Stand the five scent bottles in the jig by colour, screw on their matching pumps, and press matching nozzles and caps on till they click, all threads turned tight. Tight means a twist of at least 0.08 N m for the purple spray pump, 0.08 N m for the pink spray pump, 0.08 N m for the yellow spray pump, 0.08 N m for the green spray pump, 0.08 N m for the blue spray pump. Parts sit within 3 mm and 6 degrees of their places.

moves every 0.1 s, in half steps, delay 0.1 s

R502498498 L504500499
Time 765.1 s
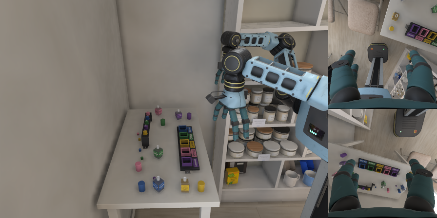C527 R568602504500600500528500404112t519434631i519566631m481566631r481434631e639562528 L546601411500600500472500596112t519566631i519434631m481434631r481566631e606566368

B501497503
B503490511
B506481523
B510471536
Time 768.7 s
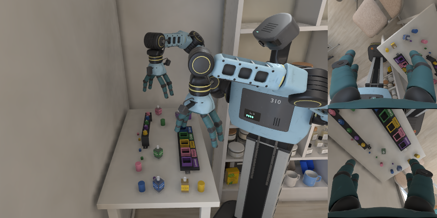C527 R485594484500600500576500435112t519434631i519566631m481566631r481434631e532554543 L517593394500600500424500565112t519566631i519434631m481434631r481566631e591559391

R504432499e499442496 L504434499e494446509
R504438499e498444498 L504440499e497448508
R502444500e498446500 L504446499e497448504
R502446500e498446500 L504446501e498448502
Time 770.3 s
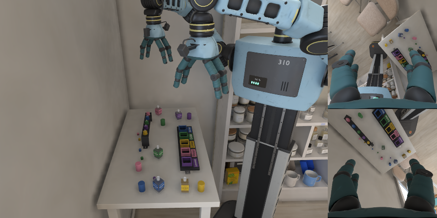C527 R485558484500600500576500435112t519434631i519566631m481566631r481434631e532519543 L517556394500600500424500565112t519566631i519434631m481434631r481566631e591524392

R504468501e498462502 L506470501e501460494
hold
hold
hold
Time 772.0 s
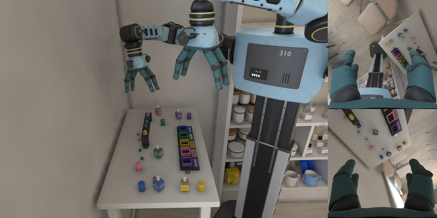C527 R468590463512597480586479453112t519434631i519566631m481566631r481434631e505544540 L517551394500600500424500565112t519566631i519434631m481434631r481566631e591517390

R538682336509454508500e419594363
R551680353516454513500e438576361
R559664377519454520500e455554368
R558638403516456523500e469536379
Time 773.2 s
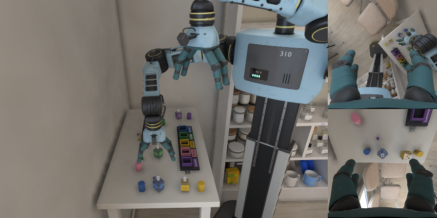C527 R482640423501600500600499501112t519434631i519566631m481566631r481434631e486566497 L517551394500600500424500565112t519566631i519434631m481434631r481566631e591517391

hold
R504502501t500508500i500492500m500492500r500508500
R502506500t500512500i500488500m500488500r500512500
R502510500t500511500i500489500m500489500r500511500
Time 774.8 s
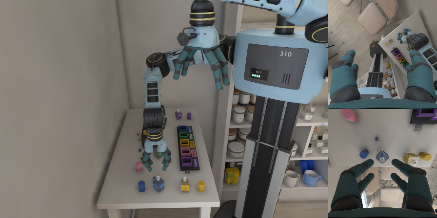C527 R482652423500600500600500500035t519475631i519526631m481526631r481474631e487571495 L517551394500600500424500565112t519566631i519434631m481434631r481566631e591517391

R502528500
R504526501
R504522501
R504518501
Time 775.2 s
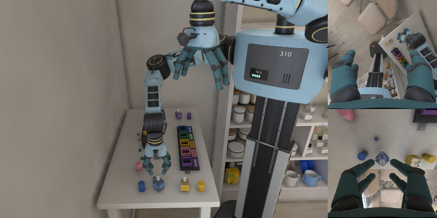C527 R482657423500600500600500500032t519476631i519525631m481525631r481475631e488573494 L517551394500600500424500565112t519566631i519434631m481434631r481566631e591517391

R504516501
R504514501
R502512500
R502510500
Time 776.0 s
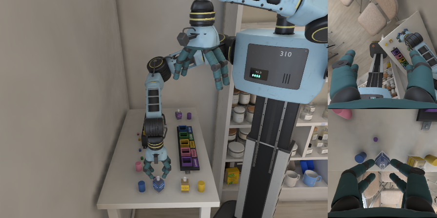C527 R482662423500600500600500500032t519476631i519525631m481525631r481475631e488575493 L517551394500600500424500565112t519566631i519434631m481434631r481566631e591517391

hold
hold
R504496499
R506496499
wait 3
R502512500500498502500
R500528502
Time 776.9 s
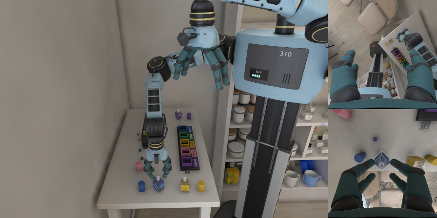C527 R482661423500600500600500500032t519476631i519525631m481525631r481475631e488575493 L517551394500600500424500565112t519566631i519434631m481434631r481566631e591517391

R500544502
R502550502t500505500i500494500m500494500r500506500
R502548500
R504542501t500505500i500494500m500494500r500506500
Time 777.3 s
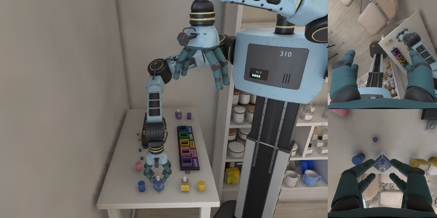C527 R482667423500600500600500501030t519477631i519524631m481524631r481476631e489577491 L517551394500600500424500565112t519566631i519434631m481434631r481566631e591517391

R502528500t500505500i500494500m500494500r500506500
Rt500503499i500495498m500495498r500505498
Rt500510496i500484493m500483493r500516493
Rt500517492i500474487m500474487r500526487
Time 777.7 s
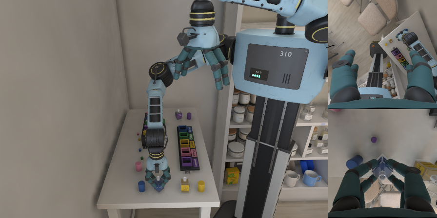C527 R482673423500600500600500501017t519483631i519517631m481517631r481483631e490580489 L517551394500600500424500565112t519566631i519434631m481434631r481566631e591517391

Rm500474487r500526487
R504494501
R504478503500498500500m500476488
R506458511500496500500
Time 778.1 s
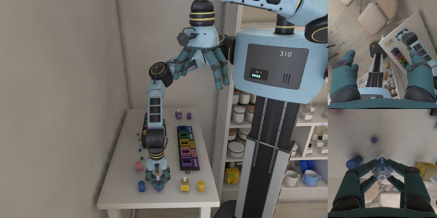C527 R482673423499600500600501501011t519486629i519514630m481514630r481485630e490580490 L517551394500600500424500565112t519566631i519434631m481434631r481566631e591517391

R516440537500492500500
R526430570500488500500
R535436600500484500500t499517492i500474485m500473485r500528484
R543446622500480500500t499519491i500470483m500470482r500531482
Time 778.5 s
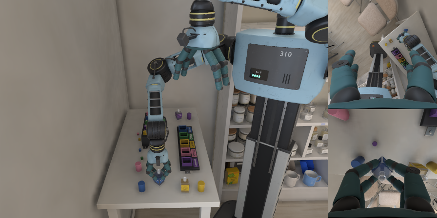C527 R483665428499600500600501505011t519486629i519514630m481514630r481485630e489576496 L517551393500600500424500565112t519566631i519434631m481434631r481566631e591517391

R545458632500478500500t499521489i500468480m500467479r500534479
R548466637500476498500
R548472639502472498500i500468480
R550478639502470498500
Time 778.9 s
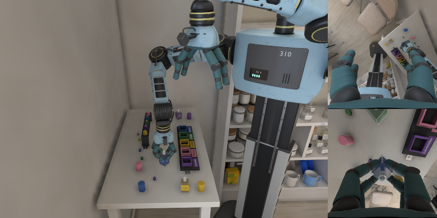C527 R491657451499600499598501519010t519487629i519513630m481514630r481486630e493565522 L517551394500600500424500565112t519566631i519434631m481434631r481566631e591517391

R550482639502470498500
R550484641502470498500
R550488641502470498500e575430591
R548490641502470500500e585430582
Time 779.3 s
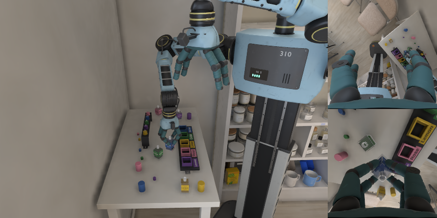C527 R497655471499600499594501533010t519487629i519513630m481514630r481486630e500557535 L517551394500600500424500565112t519566631i519434631m481434631r481566631e591517391

R548492639500470500500
R548494639500470500500
R550498639500472498500
R550502639502472498500
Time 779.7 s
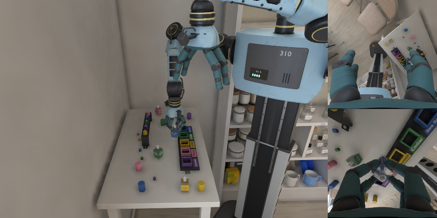C527 R505654498499600499586501551010t519487629i519513630m481514630r481486630e518540550 L517551394500600500424500565112t519566631i519434631m481434631r481566631e591517391

R548508639502474500500
R546514636502476500500
R544524630502480500500
R540534615502482500500
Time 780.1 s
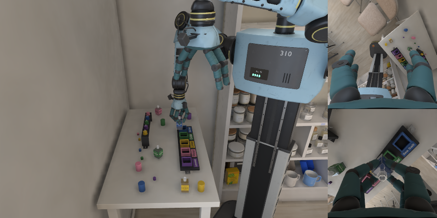C527 R513655521499600499577501563010t519487629i519513630m481514630r481486630e526531551 L517551394500600500424500565112t519566631i519434631m481434631r481566631e591517391

R531542585502486500500
R521542553
R511530526500494498500
hold
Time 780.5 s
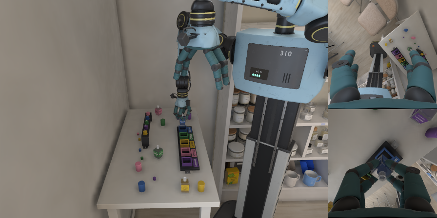C527 R517662534499600499573501569010t519487629i519513630m481514630r481486630e526533552 L517551394500600500424500565112t519566631i519434631m481434631r481566631e591517391

hold
hold
hold
hold
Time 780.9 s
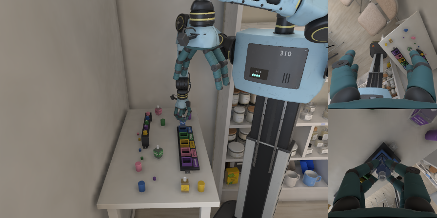C527 R517664535500600499572500570010t519487629i519513630m481514630r481486630e525534552 L517551394500600500424500565112t519566631i519434631m481434631r481566631e591517391

R502504498504502503500
R503512496
R503524494
R503532496502500500500
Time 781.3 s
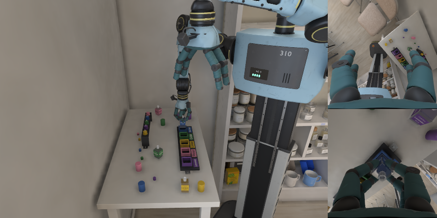C527 R517665535499600501572500569010t519487629i519513630m481514630r481486630e526535553 L517551394500600500424500565112t519566631i519434631m481434631r481566631e591517391

R502532498
R502528500t500515493i500475486m500474485r500527485
Rt500505498i500491496m500490496r500510496
Rt500499500i500501500m500501500r500499500
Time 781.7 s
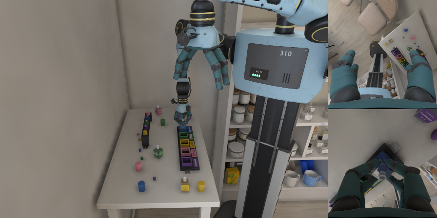C527 R517671535499600501572500569011t519487629i519514630m481514630r481486630e524542554 L517551394500600500424500565112t519566631i519434631m481434631r481566631e591517391

Rt500497500i500503500m500503500r500497500
Rt500497500i500503500m500503500r500497500
hold
Rt499498500m500502500r500498500
Ri500501500
Rt499500500
Rt500501500
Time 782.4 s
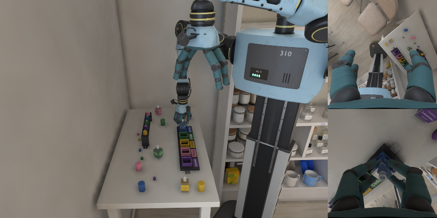C527 R517671535499600501572500569019t519483629i519518630m481519630r481481630e524542554 L517551394500600500424500565112t519566631i519434631m481434631r481566631e591517391

R504500501
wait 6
R504500501
hold
hold
Rt501500500
hold
hold
R502480498
R502462500t499500500
R501440504t499498500i500502500m500501500r500499500
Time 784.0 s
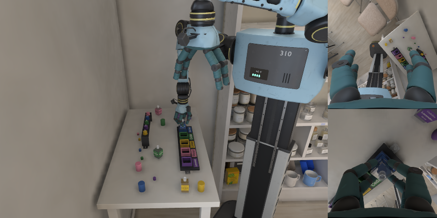C527 R517670535499600501572500569019t520483629i519518630m481519630r481481630e525542554 L517551394500600500424500565112t519566631i519434631m481434631r481566631e591517391

R496432513500504500500t499495501i500504501m500504501r500496501
R478442541500512500500t500495502i500505501m500504501r500496501
R459460570500522500500t500496502m500504501r500496501
R443480591500530500500
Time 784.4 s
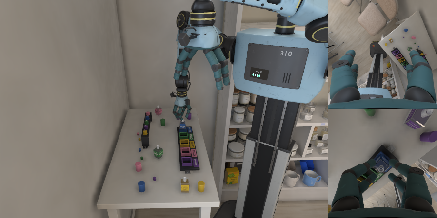C527 R515660538500600502575499566028t519478631i519522631m481522631r481478631e526531551 L517551394500600500424500565112t519566631i519434631m481434631r481566631e591517391

R436490594500534502500t500499500e386490412
R434496596499538504500i500501500
R438498596500542502500
R441500601500544500500t500499500
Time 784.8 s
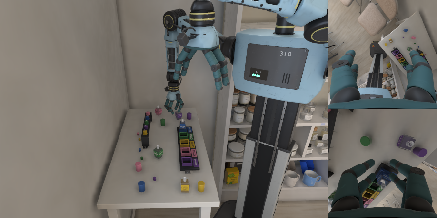C527 R504658554499600501586500550031t519477631i519523631m481523631r481477631e510528538 L516551394500600500424500565112t519566631i519434631m481434631r481566631e591517391

R441500603500546500500
R438502607500548502500
R435504610500548502500
R433506610500544502500
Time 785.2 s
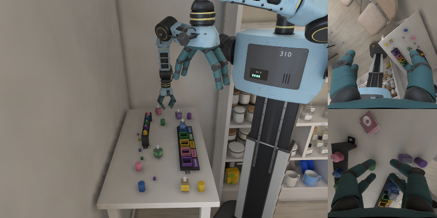C527 R493659570500600500597500526032t519476631i519524631m481523631r481476631e500537531 L517551394500600500424500565112t519566631i519434631m481434631r481566631e591517391

R436508604502536500500
R447510588502528500500
R464512565502520502500
R480512541502512502500
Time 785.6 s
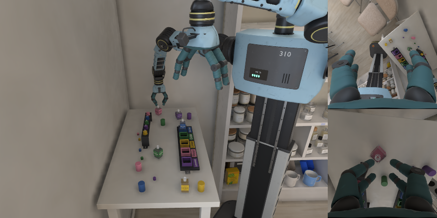C527 R481661588500600499600500504032t519476631i519524631m481523631r481476631e501552536 L517551394500600500424500565112t519566631i519434631m481434631r481566631e591517391

R492508521
hold
hold
hold
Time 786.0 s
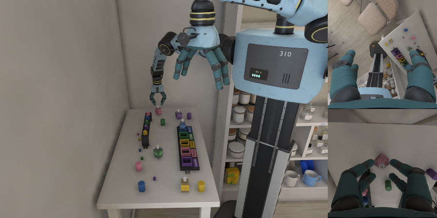C527 R480662590499600500600501502032t519476631i519524631m481523631r481476631e502555538 L517551394500600500424500565112t519566631i519434631m481434631r481566631e591517391

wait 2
R502512498502496500500
R499526496502490500500
R499542494
R501548496500494500500t500505500i500494500m500495500r500505500
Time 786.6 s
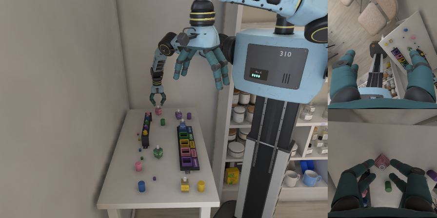C527 R480665590499600501600501505032t519476631i519524631m481523631r481476631e503558538 L517551394500600500424500565112t519566631i519434631m481434631r481566631e591517391

R502548498i500490500
R504542501t500505500i500495500m500495500r500505500
R504528501t500505500i500495500m500495500r500505500
Rt500505500i500497500m500495500r500505500
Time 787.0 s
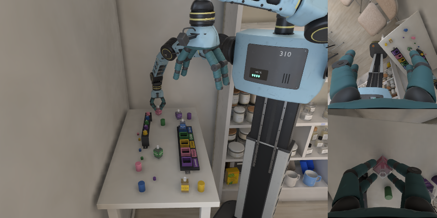C527 R480673590500600500600500506020t519481631i519517631m481519631r481481631e506565540 L517551394500600500424500565112t519566631i519434631m481434631r481566631e591517391

Rt500506498i500491497m500490497r500509497
Rt500512494i500479490m500479490r500521490
Rt500517491i500472485m500472485r500528485
R502494498t500514493i500475487m500475487r500525487
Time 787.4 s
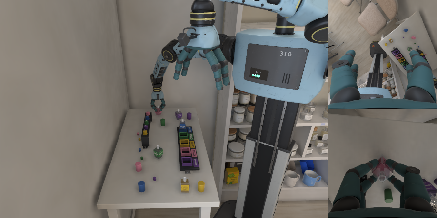C527 R480674590500600500600500506012t519485630i519514630m481515631r481484631e506566541 L517551394500600500424500565112t519566631i519434631m481434631r481566631e591517391

R505476497
R505456493500498500500m500477488
R511432472500494500500
R520416445500488500500
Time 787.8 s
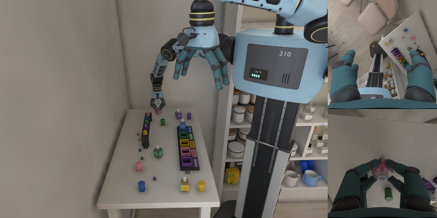C527 R480671589500600500600500507010t519487629i519513630m481514630r481485630e505562540 L517551394500600500424500565112t519566631i519434631m481434631r481566631e591517391

R532420412500484500500t499515493i500473485m500473485r500528485
R541432387500480500500t499517491i500470482m500470482r500531482e477378449
R546452370498478498500t499520490i500467479m500467480r500534479e492392456
R549464363498476498500
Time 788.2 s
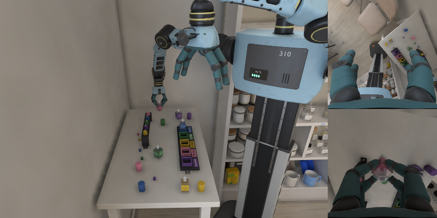C527 R484658575499600501599501516010t519487629i519513630m481514630r481485630e498539530 L517551393500600500424500565112t519566631i519434631m481434631r481566631e591517391

R550476361498474498500
R550482361498474500500
R548490358498472500500
R550494359498472498500
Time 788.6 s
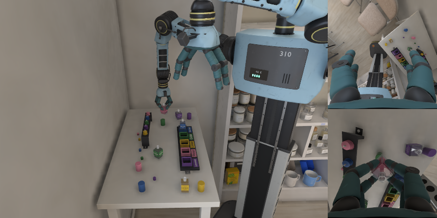C527 R491655555499600502596500528009t519487629i519513630m481514630r481485630e500528527 L517551394500600500424500565112t519566631i519434631m481434631r481566631e591517391

R550498359498470498500
R550500359498470498500
R550502359496470499500e519508532
R550506361498472500500e504526525
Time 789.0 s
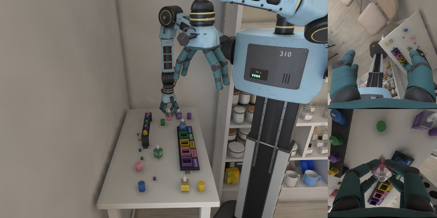C527 R499654529500600502589499545009t519487629i519513630m481514630r481485630e506523532 L517551394500600500424500565112t519566631i519434631m481434631r481566631e591517391

R548508360498474500500
R547512362498474500500
R545514362498476500500
R547518364498476500500
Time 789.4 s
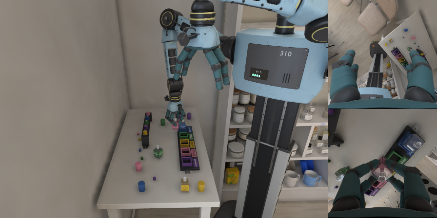C527 R506656509500600501582499557009t519487629i519513630m481514630r481485630e505529534 L517551394500600500424500565112t519566631i519434631m481434631r481566631e591517391

R546522372498480500500
R541528384498484502500
R532530410498488502500
R523532439498492500500
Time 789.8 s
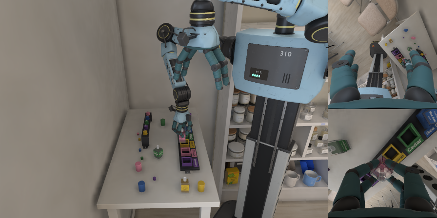C527 R513660487500600501575499567009t519487629i519513630m481514630r481485630e501547535 L517551394500600500424500565112t519566631i519434631m481434631r481566631e591517391

R512522468
hold
hold
hold
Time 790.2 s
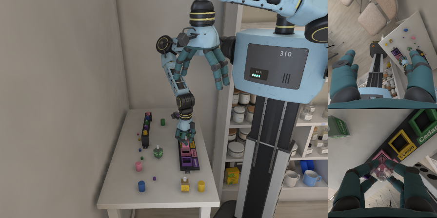C527 R516664479500600500572499569009t519487629i519513630m481514630r481485630e500559534 L517551394500600500424500565112t519566631i519434631m481434631r481566631e591517391

R502504502494496499500
R502510502491492496500
R502520502t499519491m501468479r500534478
R502526502
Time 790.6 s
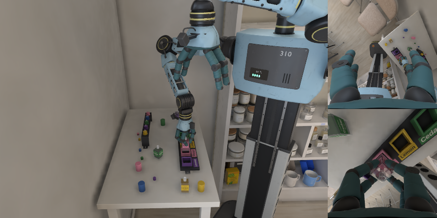C527 R516665479501600497570501571009t519487629i519513630m481514630r481485630e500558535 L517551394500600500424500565112t519566631i519434631m481434631r481566631e591517391

R502528502
R504524501t499514493i500474485m500475486r500527485
Rt500505498i500491496m500491496r500510496
R502506498t500499500i500501500m500501500r500499500
